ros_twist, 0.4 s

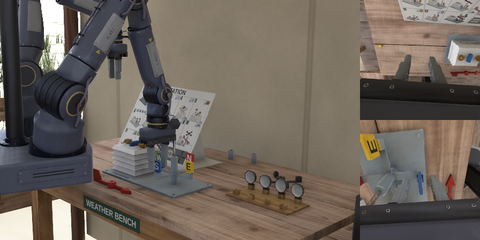R 365 -159 85, 0 0 -100, -96 -26 0, 39. L 403 299 315, 0 0 -100, 21 -98 0, 34. Base. Camera -310 -1598 533, 45 87 -19, 89 -46 0

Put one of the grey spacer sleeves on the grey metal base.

right_twist: {linear: {x: -0.001, y: 0.001, z: 0.022}, angular: {x: 0.00, y: 0.00, z: 0.00}}
right_gripper: {position: 0.040}
left_twist: {linear: {x: 0.000, y: 0.000, z: 0.000}, angular: {x: 0.00, y: 0.00, z: 0.00}}
left_gripper: {position: 0.034}
cmd_vel: {linear: {x: 0.000, y: 0.000}, angular: {z: 0.000}}
